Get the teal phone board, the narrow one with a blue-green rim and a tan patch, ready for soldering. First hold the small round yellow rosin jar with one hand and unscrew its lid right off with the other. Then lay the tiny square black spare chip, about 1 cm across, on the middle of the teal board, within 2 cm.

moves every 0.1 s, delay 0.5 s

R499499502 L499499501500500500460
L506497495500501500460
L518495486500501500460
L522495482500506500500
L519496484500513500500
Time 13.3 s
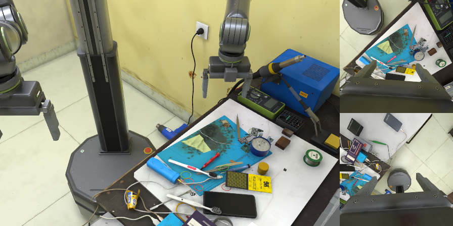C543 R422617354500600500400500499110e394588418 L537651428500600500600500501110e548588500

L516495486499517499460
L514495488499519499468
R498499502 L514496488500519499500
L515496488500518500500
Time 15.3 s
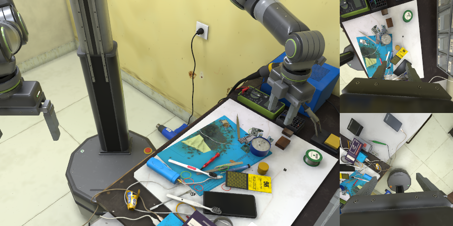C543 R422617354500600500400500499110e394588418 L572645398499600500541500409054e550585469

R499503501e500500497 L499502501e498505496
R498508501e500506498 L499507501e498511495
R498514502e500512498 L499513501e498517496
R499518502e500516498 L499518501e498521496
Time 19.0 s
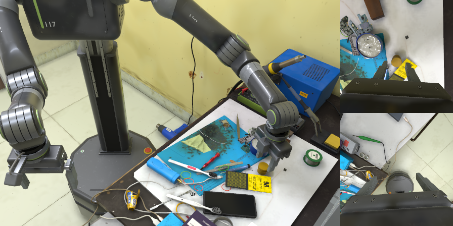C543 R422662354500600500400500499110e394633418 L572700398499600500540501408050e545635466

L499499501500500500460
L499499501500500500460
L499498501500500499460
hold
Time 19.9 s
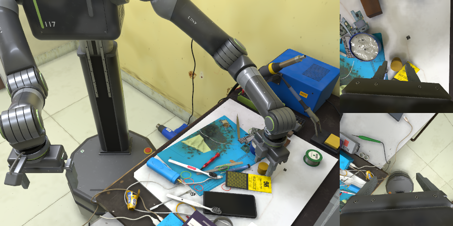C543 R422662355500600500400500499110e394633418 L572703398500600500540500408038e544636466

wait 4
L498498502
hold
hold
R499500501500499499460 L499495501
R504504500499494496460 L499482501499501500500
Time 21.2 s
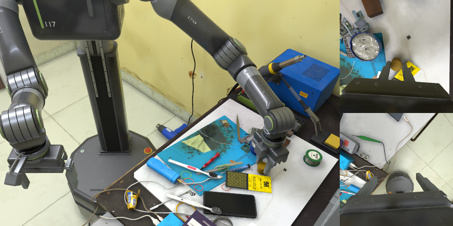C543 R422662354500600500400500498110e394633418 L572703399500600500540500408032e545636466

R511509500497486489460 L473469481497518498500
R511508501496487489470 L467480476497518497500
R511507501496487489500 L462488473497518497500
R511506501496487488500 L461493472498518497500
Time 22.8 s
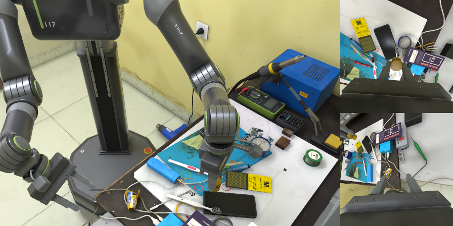C543 R442675353563577498448541425055e385645424 L521673362502600492445494416032e520643435

R503496497488497487500 L453495488499518500500
R501496496487498488500 L453495489500518499500
R499495496487499488500 L453494489500518499500
R496495495487501489500 L453495489501518499500
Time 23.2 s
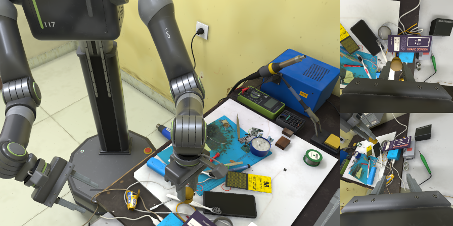C543 R445674352577563493464536414055e382648426 L502672353502600492424496435032e504644426

R495494494486502489500 L453496489503518499500
R493494494486503490500 L453495490504518500500
R491495493487505491500 L454495491504517500500
R489496492487506492500 L459495492503515499500
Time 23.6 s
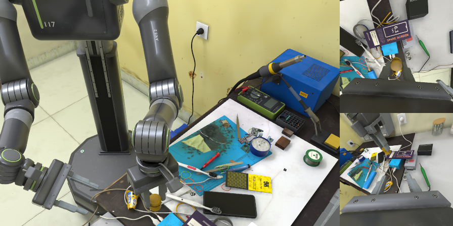C543 R446673350588545486473525407055e379651429 L481670347500600491409496459032e488643420

R489497492488506493500 L467495494502513499500
R493498496492504495500 L482497497501507500500
R498498500
hold
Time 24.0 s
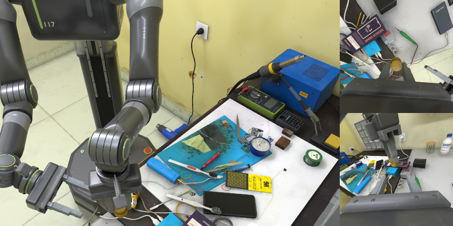C543 R443671346593527474471509405055e376655433 L460669342499600498401499485032e473636412

hold
hold
hold
R499498502
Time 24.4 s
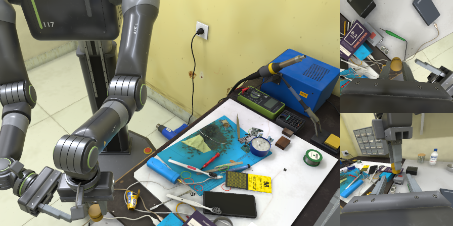C543 R440670344592517466465500406055e374656435 L451668340500600500400500497032e467632409

R499498503
hold
hold
hold
R512501497
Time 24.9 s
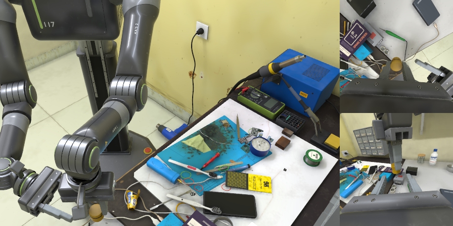C543 R440670344592517466465500406055e374656435 L451668340500600500400500497032e467632410

R523503492
R527503491
R524503492
R518502495
R511501497
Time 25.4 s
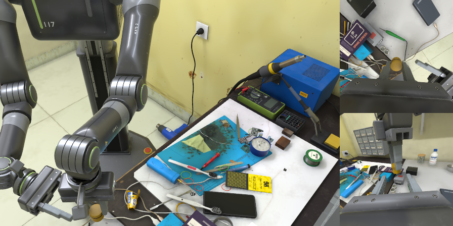C543 R440670344592517466465500406055e375656434 L451668340500600500400500497032e467632410

R506500499
hold
hold
R499499503500500500460
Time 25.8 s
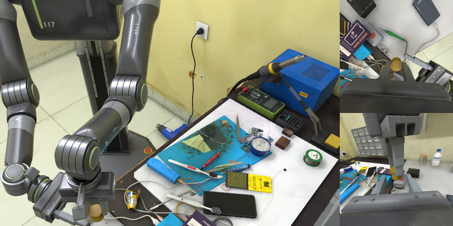C543 R452672340593517466466500406055e381650428 L452668340500600500400500497032e467632410

R499498503500500500460
R499498502500500500460
R499498502500500500460
R499499502500500500462
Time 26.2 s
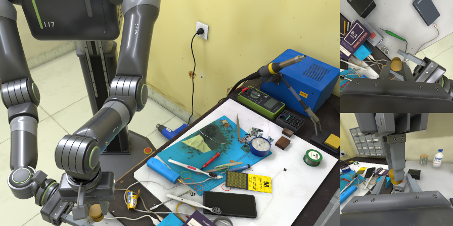C543 R454673339592517466465500406055e382648427 L452668340500600500400500497032e467632410

R500499502
hold
hold
hold
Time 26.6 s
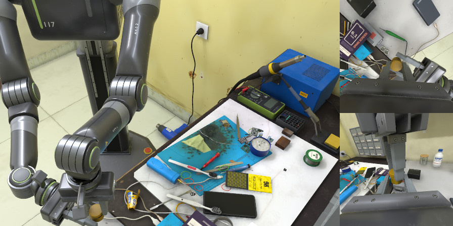C543 R454673339592517466465500406030e382648427 L452668340500600500400500497032e467632410

hold
L499498501500478500500
L499498501500455500500
L499498500500446500500
L499498500500444500500
L499498501499445500500
L499498501499447500500
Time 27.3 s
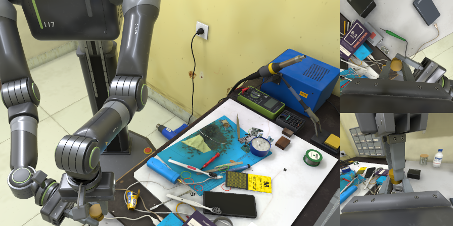C543 R454673339592517466466500406028e382648426 L452668340500600500400500493032e467632409

L499498501500447500500
L499498500500447500500
L499498500499447500500
L499498501499447500500
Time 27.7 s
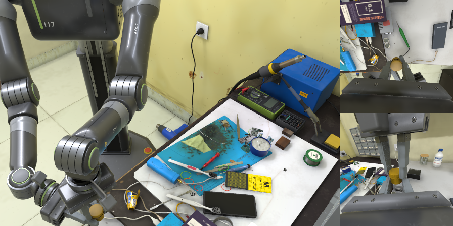C543 R454673339592517466465500406028e382648427 L451668340500600500436500423032e467631409

L499498501499447500500
L500498501500447500500
L500498501500447500500
L500498500499447500500
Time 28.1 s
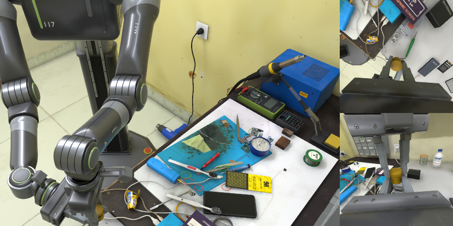C543 R454673339592517466465500406028e382648427 L451667340500600501512501401032e467631409

L500498501499446500500
L500498501499446500500
L500498501500447500500
L500498501500447500500
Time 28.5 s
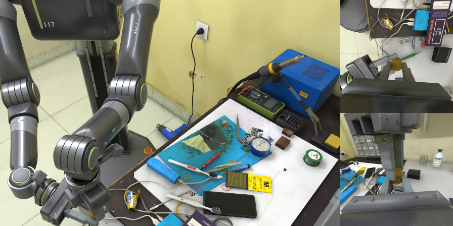C543 R454673339592517466465500406028e382648427 L451667340500600501581500441032e467631409

L500498501499447499500
L499498501499447499500
L499498501500447500500
L499498501500447500500
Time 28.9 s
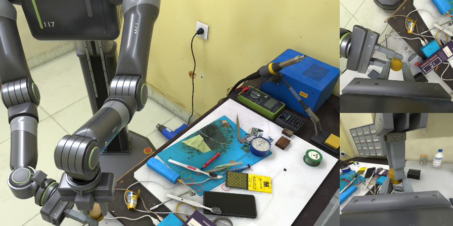C543 R454673339592517466465500406028e382648427 L452667340500600500598500519032e467631409

L500498501499446500500
L500498502499447500500
L499498502500447500500
L499499502500447500500
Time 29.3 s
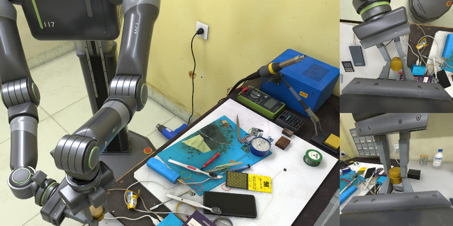C543 R454673339592517466465500406028e382648427 L452667340500600500554500584032e467631409

L499499501500447500500
L499499501500450500500
L499495501500469500500
L499493502
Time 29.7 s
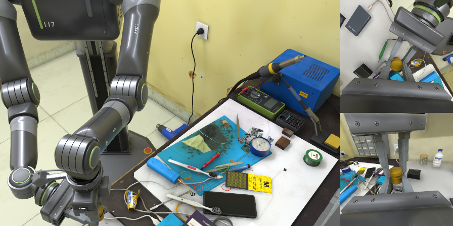C543 R454673339592517466465500406028e382648427 L452667340500600500475500597032e467631409

L500494502
L500498502500500499500
hold
L500499502500500500500
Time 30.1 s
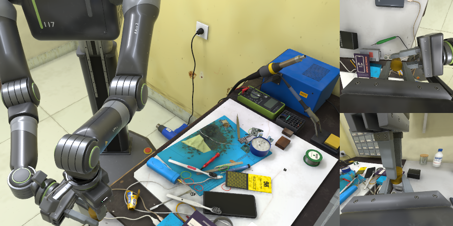C543 R454673339592517466465500406028e382648427 L452667340500600500416499554032e467631409

hold
R499498502 L502499503
L510502511497501500500
L520505520494502501500
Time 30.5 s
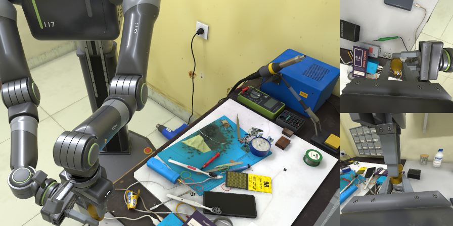C543 R454673339592517466465500406028e382648427 L452665340500600500414500551032e467631409

L529511527492503501500
L534515531491504500500
L535517533492503499500
L535517533494503499500
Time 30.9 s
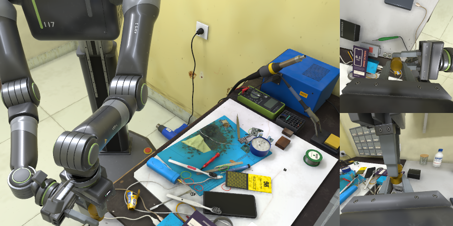C543 R454673339592517466465500406028e382648427 L452665340500600500414500551032e468634411

L535517534497503499500
L534517535500503498500
L533516536501503497500
L532515538501504498500
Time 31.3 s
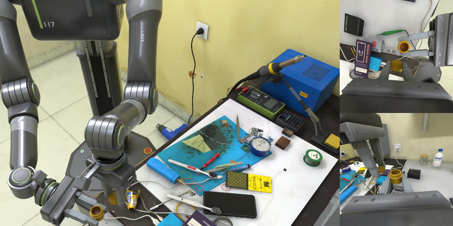C543 R454673339592517466465500406028e382648427 L466670352499599486417506555032e478651427

L531515540500503498500
L530514541500503498500
L529514541502503498500
L528514541504503498500
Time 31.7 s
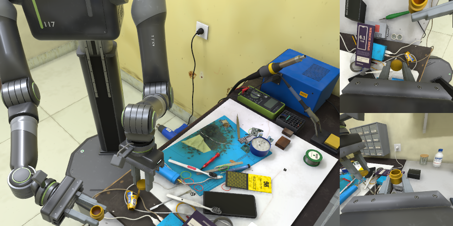C543 R454673339592517466465500406028e382648427 L481678367500598483419511558032e490660443

L528515542507503499500
L527516543509504501500
L525522540509504502500
L521528533508503502500
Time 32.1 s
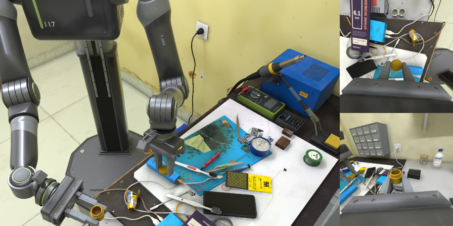C543 R454673339592517466465500406028e382648427 L495685385502598483423513562032e504664461

L513531522505502501500
L506530511502501500500
L501522504501501500500
L499514501
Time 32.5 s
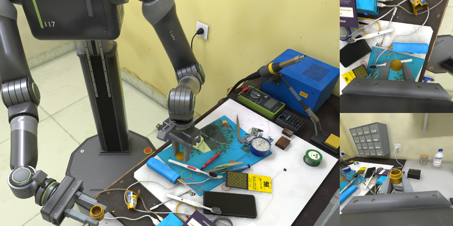C543 R454673339592517466465500406028e382648426 L508692403502600493427506568032e518661477

L499506500
hold
hold
L500503501
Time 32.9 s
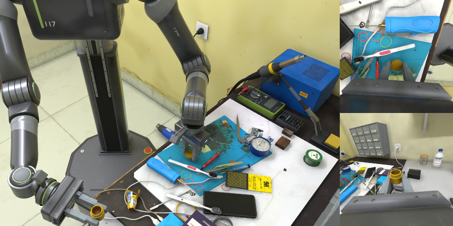C543 R454673339592517466465500406028e382648426 L513706411500600500428500570032e518661484

hold
L500502501
L500501501
L500499501500500500512
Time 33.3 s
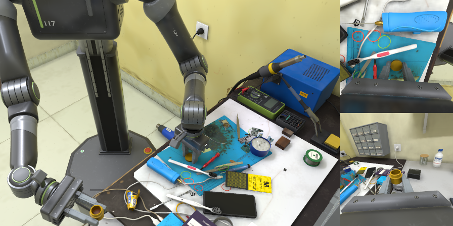C543 R454673339592517466465500406028e382648426 L513708411500600500429500570032e517662484

hold
hold
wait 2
L499499500
L499496500
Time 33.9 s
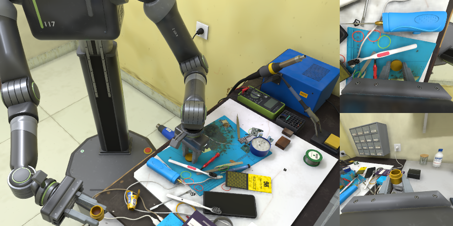C543 R454673339592517466465500406028e382648426 L513708411500600500429500570032e518662484

L498483499
L497469497499500500500
L492464487497500499500
L486465475495500498500
